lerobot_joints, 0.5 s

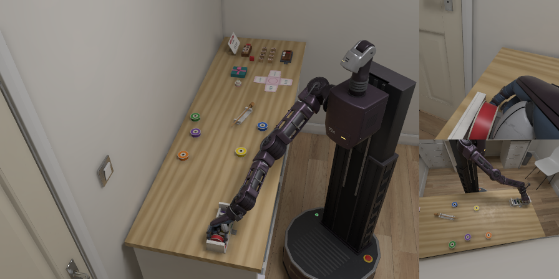R joints 59 1 -63 34 7 -46 114, 718 -43 861, 44 37 -82, 65 -76 0, 35, tips 12 7 104, 12 70 105, 5 37 53, -8 36 47, -18 35 42. Torso joints 716. Base. Camera 1221 791 2271, -39 -64 -67, -82 57 -7
{"j1.pos": 58.7, "j2.pos": 1.1, "j3.pos": -63.2, "j4.pos": 33.6, "j5.pos": 7.2, "j6.pos": -46.2, "j7.pos": 114.1, "grip.pos": 43, "thumb_x.pos": 12.3, "thumb_y.pos": 6.6, "thumb_z.pos": 104.4, "index_x.pos": 12.5, "index_y.pos": 70.4, "index_z.pos": 105.5, "middle_x.pos": 5.4, "middle_y.pos": 37.4, "middle_z.pos": 53.1, "ring_x.pos": -8.5, "ring_y.pos": 36.0, "ring_z.pos": 46.7, "little_x.pos": -18.3, "little_y.pos": 35.4, "little_z.pos": 42.5, "t1.pos": 715.5, "forward.pos": 0.0, "left.pos": 0.0, "turn_left.pos": 0.0}

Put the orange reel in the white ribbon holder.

{"j1.pos": 58.7, "j2.pos": 1.1, "j3.pos": -63.2, "j4.pos": 33.5, "j5.pos": 7.2, "j6.pos": -46.1, "j7.pos": 114.1, "grip.pos": 63, "thumb_x.pos": 12.2, "thumb_y.pos": -3.4, "thumb_z.pos": 104.4, "index_x.pos": 12.8, "index_y.pos": 82.3, "index_z.pos": 105.4, "middle_x.pos": 5.4, "middle_y.pos": 36.1, "middle_z.pos": 59.5, "ring_x.pos": -8.5, "ring_y.pos": 33.9, "ring_z.pos": 52.0, "little_x.pos": -18.4, "little_y.pos": 34.2, "little_z.pos": 46.7, "t1.pos": 715.5, "forward.pos": 0.0, "left.pos": 0.0, "turn_left.pos": 0.0}
